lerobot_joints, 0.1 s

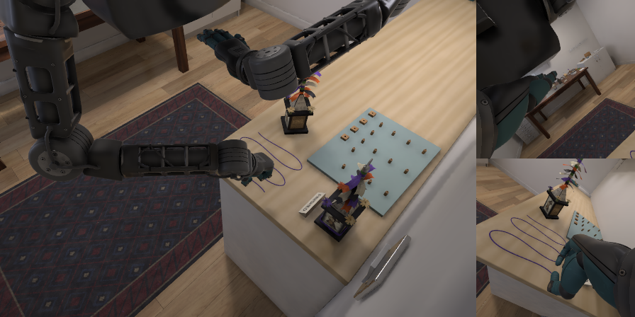R joints 3 24 -51 103 41 -58 -43, 281 7 878, -1 -3 -100, 4 100 -3, 7, tips 17 31 106, 18 62 108, 6 44 74, -10 40 66. L joints 75 17 -99 111 136 -93 -98, 162 22 1179, -46 11 -88, 86 -19 -47, 30, tips 55 -104 74, 26 -143 97, 4 -153 102, -17 -145 97. Torso joints 565. Base. Camera 603 -380 1612, -44 44 -79, 69 72 1
{"right_j1.pos": 2.6, "right_j2.pos": 24.4, "right_j3.pos": -51.4, "right_j4.pos": 103.0, "right_j5.pos": 40.9, "right_j6.pos": -58.2, "right_j7.pos": -43.4, "right_grip.pos": 7, "right_thumb_x.pos": 17.4, "right_thumb_y.pos": 30.8, "right_thumb_z.pos": 106.0, "right_index_x.pos": 18.0, "right_index_y.pos": 61.7, "right_index_z.pos": 107.8, "right_middle_x.pos": 6.2, "right_middle_y.pos": 43.5, "right_middle_z.pos": 74.4, "right_ring_x.pos": -10.1, "right_ring_y.pos": 40.2, "right_ring_z.pos": 66.3, "left_j1.pos": 75.3, "left_j2.pos": 17.1, "left_j3.pos": -98.8, "left_j4.pos": 111.4, "left_j5.pos": 136.4, "left_j6.pos": -93.0, "left_j7.pos": -98.5, "left_grip.pos": 31, "left_thumb_x.pos": 55.4, "left_thumb_y.pos": -103.8, "left_thumb_z.pos": 73.8, "left_index_x.pos": 26.4, "left_index_y.pos": -143.3, "left_index_z.pos": 96.7, "left_middle_x.pos": 4.2, "left_middle_y.pos": -153.4, "left_middle_z.pos": 102.0, "left_ring_x.pos": -17.2, "left_ring_y.pos": -144.6, "left_ring_z.pos": 97.4, "t1.pos": 565.3, "forward.pos": 0.0, "left.pos": 0.0, "turn_left.pos": 0.0}

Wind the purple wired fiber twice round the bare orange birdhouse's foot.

{"right_j1.pos": 4.0, "right_j2.pos": 20.7, "right_j3.pos": -54.8, "right_j4.pos": 96.0, "right_j5.pos": 42.4, "right_j6.pos": -54.8, "right_j7.pos": -49.2, "right_grip.pos": 6, "right_thumb_x.pos": 17.4, "right_thumb_y.pos": 31.9, "right_thumb_z.pos": 106.5, "right_index_x.pos": 17.8, "right_index_y.pos": 63.1, "right_index_z.pos": 108.1, "right_middle_x.pos": 6.1, "right_middle_y.pos": 43.8, "right_middle_z.pos": 73.1, "right_ring_x.pos": -9.5, "right_ring_y.pos": 40.2, "right_ring_z.pos": 65.9, "left_j1.pos": 75.3, "left_j2.pos": 17.1, "left_j3.pos": -98.8, "left_j4.pos": 111.4, "left_j5.pos": 136.4, "left_j6.pos": -93.0, "left_j7.pos": -98.5, "left_grip.pos": 31, "left_thumb_x.pos": 55.4, "left_thumb_y.pos": -103.8, "left_thumb_z.pos": 73.7, "left_index_x.pos": 26.3, "left_index_y.pos": -143.1, "left_index_z.pos": 96.6, "left_middle_x.pos": 4.1, "left_middle_y.pos": -153.4, "left_middle_z.pos": 102.0, "left_ring_x.pos": -17.1, "left_ring_y.pos": -143.9, "left_ring_z.pos": 97.9, "t1.pos": 565.4, "forward.pos": 0.0, "left.pos": 0.0, "turn_left.pos": 0.0}
